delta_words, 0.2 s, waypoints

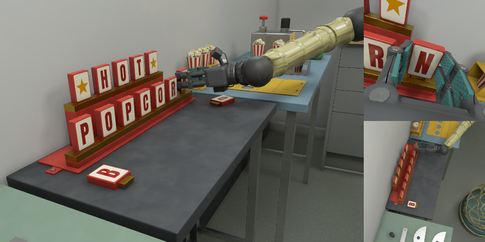R 7 237 1008, -87 17 46, 46 0 89, 49. Camera 320, -1 35 94, 100 2 0

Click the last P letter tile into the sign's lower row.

R down 7 close 10
